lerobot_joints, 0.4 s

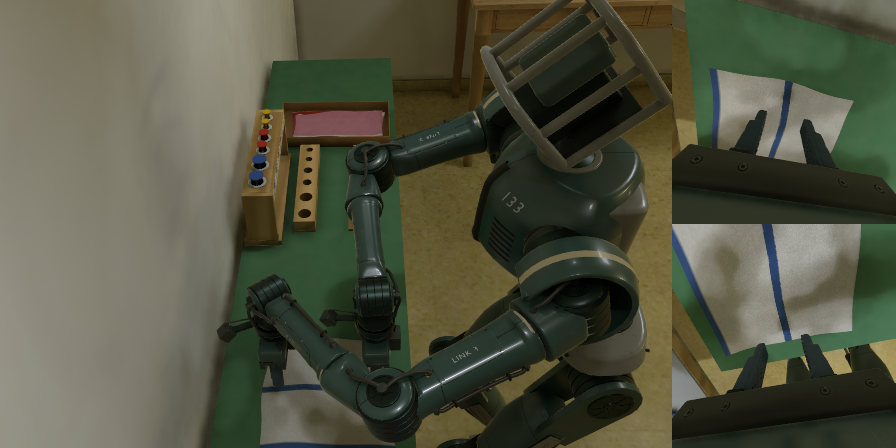R joints 78 -8 -96 85 -101 85 -86, 341 132 77, -1 0 -100, 1 -100 0, 46. L joints 75 27 -85 80 77 -86 52, 525 129 77, 1 0 -100, -1 -100 0, 47. Torso joints 349. Base. Camera 352 895 1195, 5 -72 -69, -100 -2 -4
{"right_j1.pos": 78.1, "right_j2.pos": -8.0, "right_j3.pos": -96.4, "right_j4.pos": 85.1, "right_j5.pos": -100.7, "right_j6.pos": 84.5, "right_j7.pos": -86.1, "right_grip.pos": 42, "left_j1.pos": 74.9, "left_j2.pos": 27.3, "left_j3.pos": -84.9, "left_j4.pos": 80.0, "left_j5.pos": 76.5, "left_j6.pos": -85.7, "left_j7.pos": 52.3, "left_grip.pos": 42, "t1.pos": 348.7, "forward.pos": 0.0, "left.pos": 0.0, "turn_left.pos": 0.0}

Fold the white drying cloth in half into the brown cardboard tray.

{"right_j1.pos": 74.5, "right_j2.pos": -8.7, "right_j3.pos": -99.8, "right_j4.pos": 80.9, "right_j5.pos": -103.5, "right_j6.pos": 80.6, "right_j7.pos": -88.3, "right_grip.pos": 42, "left_j1.pos": 71.3, "left_j2.pos": 25.8, "left_j3.pos": -85.7, "left_j4.pos": 75.4, "left_j5.pos": 74.2, "left_j6.pos": -81.5, "left_j7.pos": 49.5, "left_grip.pos": 42, "t1.pos": 348.7, "forward.pos": 0.0, "left.pos": -0.1, "turn_left.pos": 0.0}
